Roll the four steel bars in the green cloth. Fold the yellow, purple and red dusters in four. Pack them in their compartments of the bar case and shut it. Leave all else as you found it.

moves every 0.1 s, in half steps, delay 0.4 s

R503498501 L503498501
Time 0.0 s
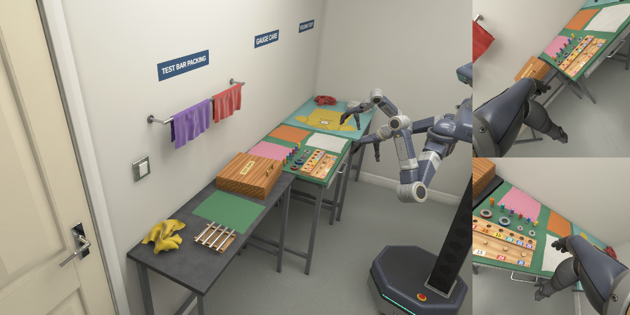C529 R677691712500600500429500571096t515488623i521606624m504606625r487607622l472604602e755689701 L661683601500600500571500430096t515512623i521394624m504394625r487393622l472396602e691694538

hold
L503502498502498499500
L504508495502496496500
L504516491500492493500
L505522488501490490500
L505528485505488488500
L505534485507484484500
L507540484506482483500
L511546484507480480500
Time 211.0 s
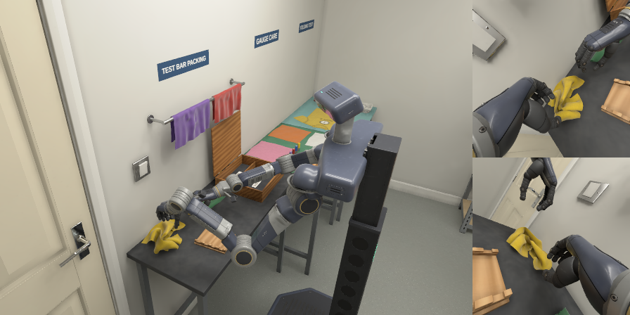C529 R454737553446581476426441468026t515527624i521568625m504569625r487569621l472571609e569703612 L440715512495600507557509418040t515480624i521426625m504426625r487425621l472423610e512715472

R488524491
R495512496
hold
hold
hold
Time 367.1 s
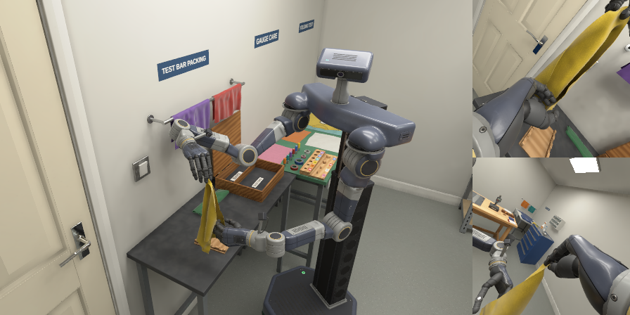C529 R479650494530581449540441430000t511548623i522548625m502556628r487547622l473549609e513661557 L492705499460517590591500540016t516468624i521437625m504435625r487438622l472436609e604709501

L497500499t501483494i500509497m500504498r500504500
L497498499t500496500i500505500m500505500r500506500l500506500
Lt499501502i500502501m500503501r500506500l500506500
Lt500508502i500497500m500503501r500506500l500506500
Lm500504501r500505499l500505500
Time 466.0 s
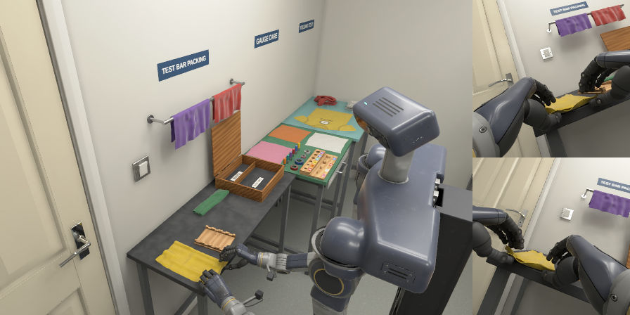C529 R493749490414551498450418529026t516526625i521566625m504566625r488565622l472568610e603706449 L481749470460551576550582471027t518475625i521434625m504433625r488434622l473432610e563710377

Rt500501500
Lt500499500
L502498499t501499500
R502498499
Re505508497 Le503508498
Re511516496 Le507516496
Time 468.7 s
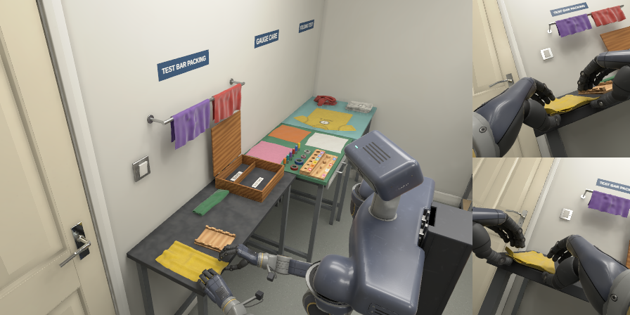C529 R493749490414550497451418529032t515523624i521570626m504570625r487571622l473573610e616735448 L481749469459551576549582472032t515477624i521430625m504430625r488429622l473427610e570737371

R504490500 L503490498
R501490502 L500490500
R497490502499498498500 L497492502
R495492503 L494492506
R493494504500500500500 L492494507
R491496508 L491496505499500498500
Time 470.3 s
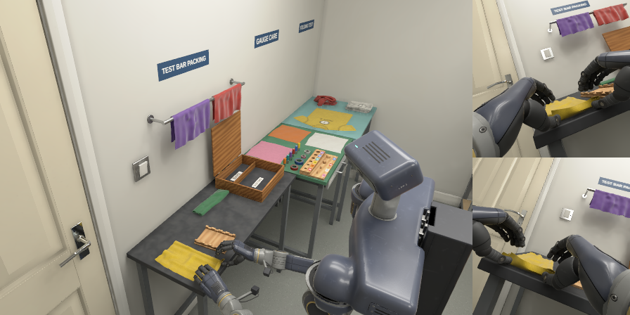C529 R490746492414551497450418529032t515523624i521570626m504570625r487571622l473573610e616736456 L477746472460551576550582471032t515477624i521430625m504430625r488429622l473427610e567737374

Rt501510498i500495499m500497499r500498500l500498500 Lt501489497i500506499m500504499r500503500l500503500
R503500498t500497501i500502501m500501501r500499500l500500499 Lt500502500i500499500m500499500l500501500
R503502498t500508498i500496499m500498500r500498500l500498500 L503502498t500494499i500503499m500502499
R503502498t499498502i500500501m500498501r500499500l500500499 L503504498t499504502i500501501m500502501
R505502497t499499501m500495500r500501500l500500501 L505504497t500497500i500502500m500501500l500501500
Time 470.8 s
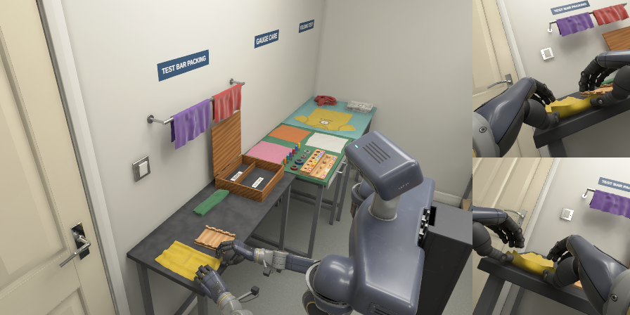C529 R489746492414551497450418529023t515529623i521565624m504569625r488565622l473567610e616736456 L477746472459551576550582471022t516469623i521433625m504432625r488435622l473433610e567737374

R505504497t500499501i500498501m500495500r500499500l500498500 Lt501488496i500507498m500504499r500502500l500502500
R505502497t500503500i500498500m500499500r500496500l500496500 L503502498t500501500i500502500m500502500l500503500
R504502500t501514496i500493498m500498499r500495500l500495500 L503504498t500496499i500503500m500502500r500503500
R503502498t500502500i500497500m500497500r500497500l500498500 L505504497t499507503i500498502m500501501l500503500
R504504500t500501501i500496500m500496500r500497500l500497500 L505504497t499502502i500502501m500504501r500504500l500504500
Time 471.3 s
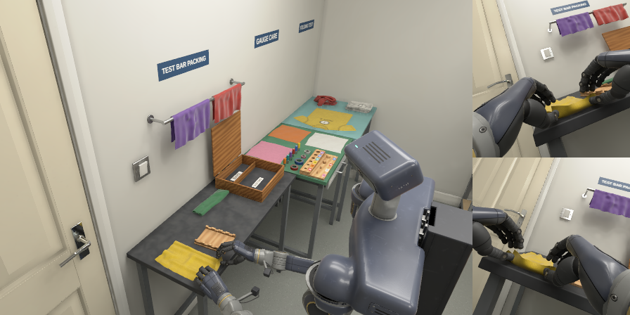C529 R490747492414551497450418529019t515531624i521564625m504566625r488563622l472566609e616736455 L478747471460551576550582471018t515467624i521435625m504434625r488436622l473434610e568737374

R505504497m500496501 Lt499501502i500503501
R505504497t500502501i500496500m500495500r500495500l500495500 L504504500t500497501i500506500m500505500r500506500l500506500
R505502497t500504500i500496500m500495500r500495500l500495500 L503504498t500496500i500506500m500506500r500506500l500506500
R503502498t500505500i500496500m500494500r500495500l500495500 L503502498t500495500i500506500m500506500r500506500l500506499
R503500498t500505500i500495500m500495500r500495500l500494500 L503500498t500495500i500506500m500506500r500506500l500506499
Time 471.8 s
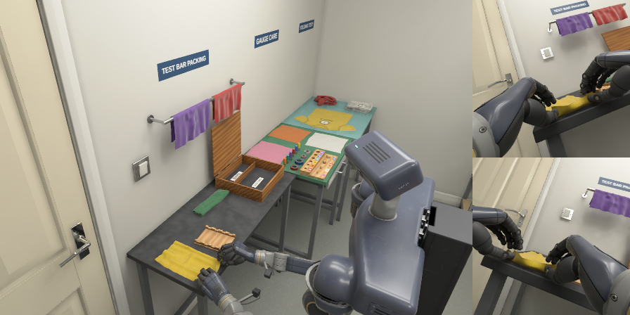C529 R491748492414551497450418529008t515536624i521558625m504561625r487559622l472561609e616736454 L479748471460551576550582471012t515465624i521438626m504438625r488440622l473439610e568737373

Rt500506500i500495500m500495500r500495500l500494500 Lt500495500i500507499m500506500r500506500l500505500
Rt500507500i500494499m500494500r500495500 Lt500494499i500507498m500506499
R502500499t500508499i500494498m500494499 Lt500493499m500506499l500502500
Rt501519493i499488496m501494497 Lt501491497i500507497m500503498
Rt503536484i498480491m501489494 Lt503476490i499514494m500506496
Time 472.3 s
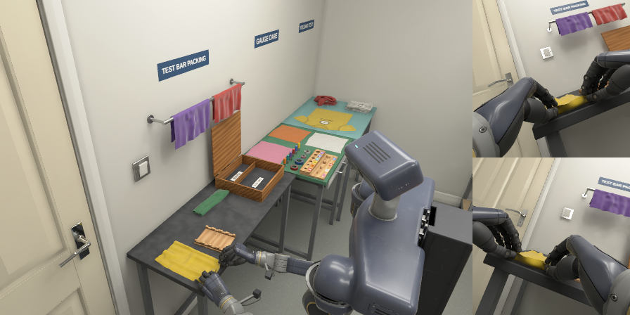C529 R491749491414551497450418529000t515540625i521554626m504554626r487552622l472554609e616736452 L479749470460551576550582471000t515460625i521447626m504446626r487449622l473447609e569737373

Rt505544476i496474487m501487493 Lt505464481i497521490m501510494
Lt506461477i496523488m501511494
Lt505464478i495522489m501509495
Ri496477488
Lt505465479
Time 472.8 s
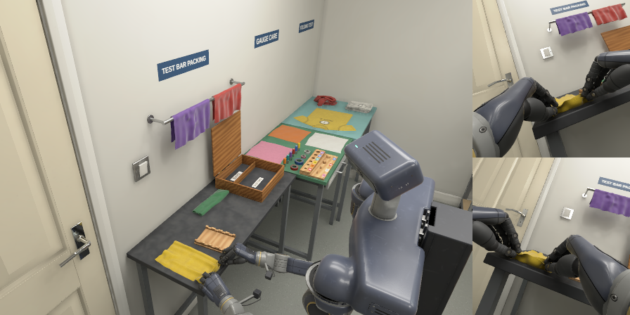C529 R491749491414551497450418529000t514545625i521551626m504550626r487547622l472549609e616736452 L479749470460551576550582471000t514458625i522450626m504451625r487453622l472451609e569737373

Li496524488
hold
hold
hold
Rt505534482i496480490m499487493 Lt506470483i497521490m502507496
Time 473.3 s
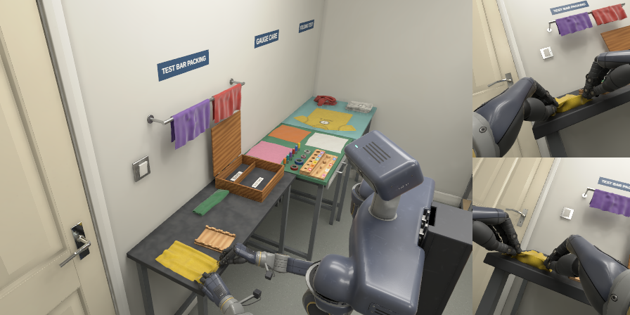C529 R491749491414551497450418529000t514547624i522549625m506551627r487547622l472549609e616736452 L479749471460551576550582471000t514454623i522449626m503453624r487453622l472451609e569737373

Rt504531485i496482491m499488494 Lt505473486i497519491m502506497
Rt503528486i497483492m498489494 Lt504476488i497518492e492500495
Rt503526488i496484493m498489495 Lt503477489i497517493m500506498
Rt505523490 Lt503479490i497516493m500505498e491500493
Rt505521491i497485494m503490495
Rt504519491i496487494 L503500501t503479491e491500493
Rt504518492i495489495 Lt504480491e490500492
Lt505480491i501514494
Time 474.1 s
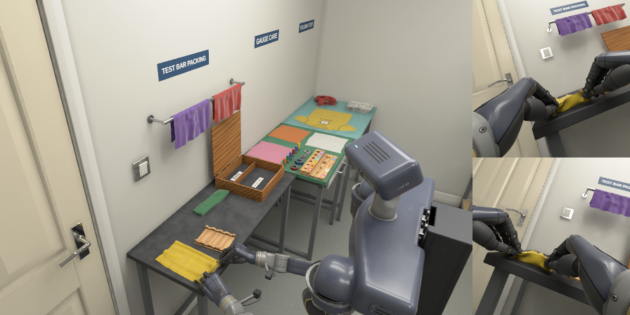C529 R491749491414551497450418529000t513550623i522549625m501551627r487547622l472549609e616736452 L480749471460551576550582471000t515455624i524449626m505452624r487453622l472451609e568737372

Ri499487494 Le493500492
Rt505517493
Rm503492496 Lt507477491e490500492
hold
Rt505516493 Le487498489
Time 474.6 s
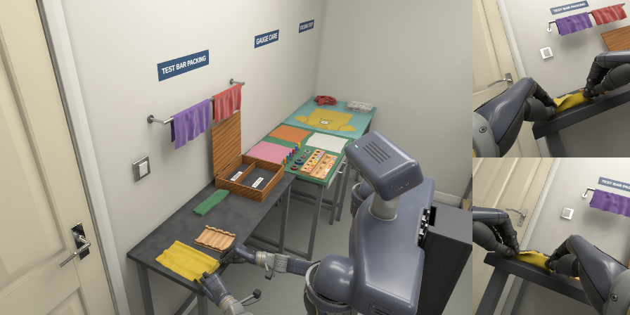C529 R491749491414551497450418529000t512552623i519549625m502549626r487547622l472549609e616736452 L479749471460551576550582471000t511458624i518452625m504450626r487453622l472451609e566737370

hold
Le486498488
Li500509496e483498487
Lt506478491e483498487
R503496501 L502496499
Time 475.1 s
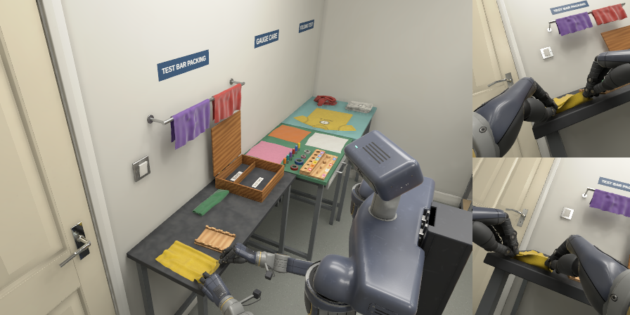C529 R491749491414551497450418529000t513552623i520550625m502549626r487547622l472549609e616736452 L479749470459551576550582471000t511458624i519454624m505450626r487453622l472451609e563737367

R501490502499498498500 L501490502497498499500
R499484503496498498500 L499482503496498498500
R498478501494496497500 L499476503495496496500
R497472502491496493500 L499472503492496495500
R496468505491496493500 L498468504491494493500
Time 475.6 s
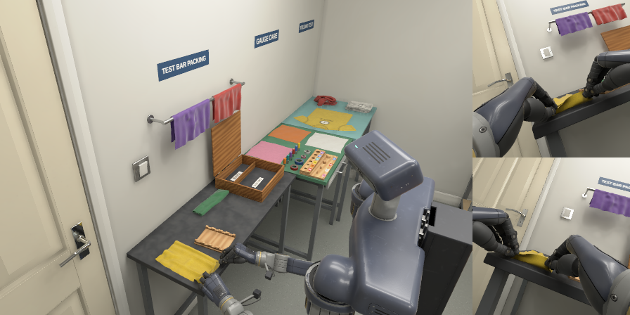C529 R491749491414551497450418529000t513552623i520550625m502549626r487547622l472549609e616736452 L479749471460551576550582471000t510458624i519453625m505449626r487453622l472451609e560736364

R496464505491496493500 L497464506490494494500
R496464505491494493500 L496464505490494494500
R495462503490494494500 L498464504490494494500
R496464505490496494500 L495464503490492494500
R497466502491496493500 L496466505490494494500
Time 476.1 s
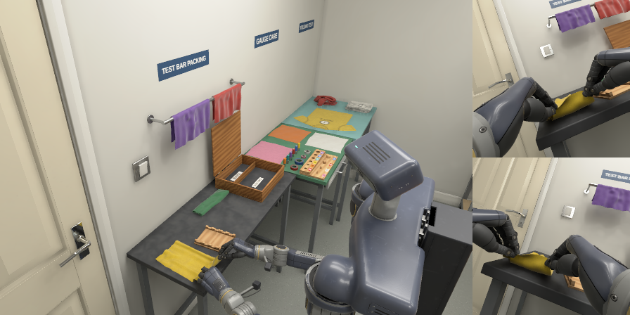C529 R490743492417555491445423532000t513552623i520550625m502549626r487547622l472549609e619737464 L478743471459557571554578468000t510458624i518452625m505449626r487453622l472451609e561737366

R497468502491496493500 L498468504490494494500
R498472504492496495500 L499472503491494496500
R498478504494498497500 L498478501494496497500
R499484503495500496500 L499484498496498498500
hold
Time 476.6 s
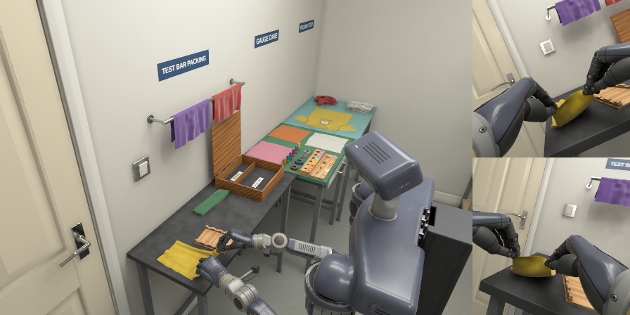C529 R489734493421559483439429535000t513551623i520549625m502549626r487547622l472549609e619737476 L477734472459566563561571465000t510457624i518452625m505449626r487453622l472451609e564737374

hold
hold
hold
hold
hold
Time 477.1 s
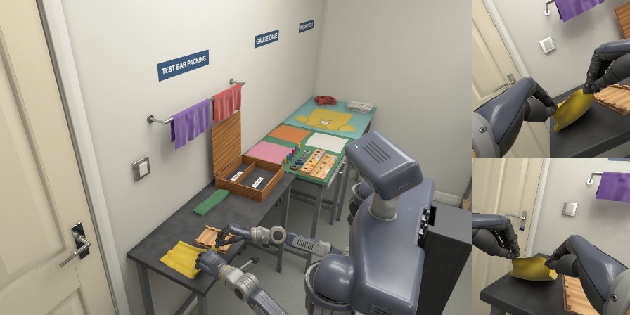C529 R488729493424561478436433537000t513551623i520549625m502550626r487547622l472549609e617737480 L476729473459571558564567463000t510457624i518452625m505449626r487453622l472451609e565738381

R501500497
L502498499
hold
hold
hold
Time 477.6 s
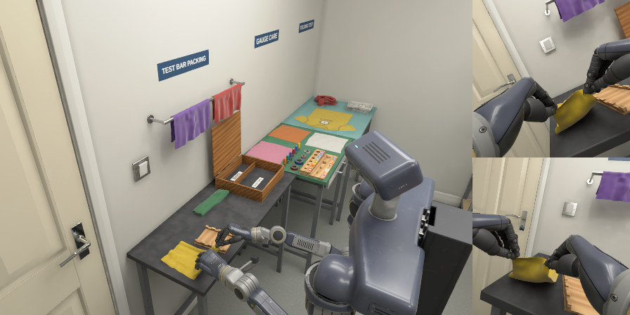C529 R488729493424561478436433537000t512551623i520549625m502551627r487547622l472549609e617737480 L476729473459571558564567463000t510457624i518452625m505449626r487453622l472451609e565738381

hold
hold
R507504496501500502500t505520490i500484493m503488493 L505504497t507475489i501513494m500509495
R510512494504500502500t507532482i499478489m503484491 L509510495503502501500t509464480i500520490m500512493
R513518490504502502500t508533480i498477488 L514518492506504503500t509462479m501513493
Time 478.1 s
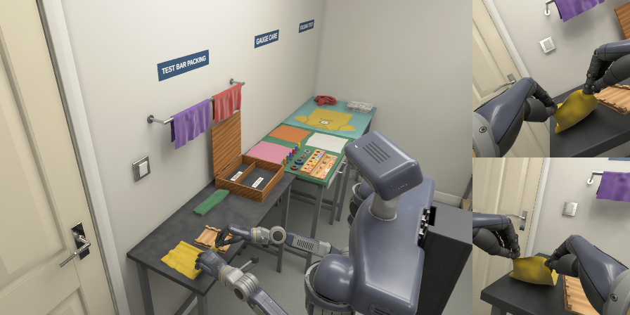C529 R488729493424561478436433537000t512551623i520549625m502552628r487547622l472549609e617737480 L476729473459571558564567463000t510457624i518452625m505449626r487453622l472451609e565738381

R516520488505504504500t507533480 L517522490506504503500i499521489
R518524487508504505500t506533480 L516526488508506502500t508463479m503511494
R519528489508504505500i496478489 L515528486509506504500i497521489m504512493
R519530489508504505500 L516530488509506504500t509469482
R517530490509504504500 L519530489511506503500i498516491
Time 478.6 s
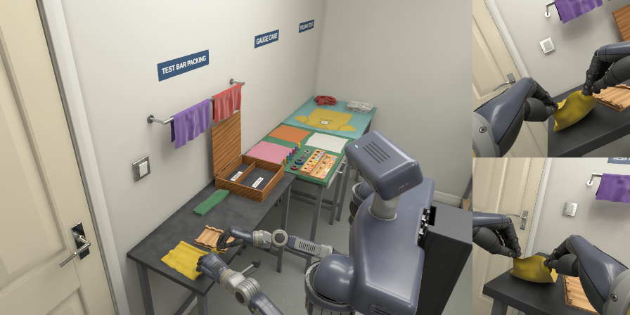C529 R490732492423560480437431536000t515552623i522548625m505553628r487547622l472549609e618737476 L478732472459569560562569464000t512455624i521453625m501450626r487453622l472451609e564738376

R516530488509504504500i496478488 L519532489509506504500
R517532490506504503500 L517532490506506503500
R516532491506504503500 L517532493506504503500
R514532492506504503500m500482490 L517532493505502504500
R514530492506504503500 L514528492505502504500
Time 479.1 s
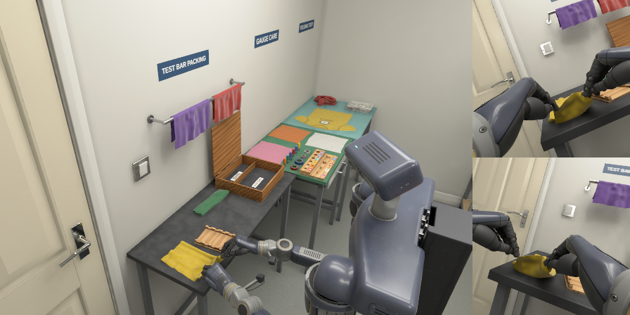C529 R494740489419558488442426534000t515552623i522549625m505553629r487547622l472549609e620737458 L482740469461562568558574467000t512447621i521457623m501449626r487453622l472451609e563736364

R512526493505502504500 L512526493504504502500
R509520495504502502500 L509522495504504502500
R507514496504502502500t507531481i496480490m502482490 L507516496t508472482m504513493
R505508497t505520489i497486493m501487492r500503500l500502500 L505508497t506481489i499509495m503509495r500497500l500497500
Rt503499498i499499499m501497496r500507500l500505500 Lt504500499i500496501m502502498r500493500l500495500
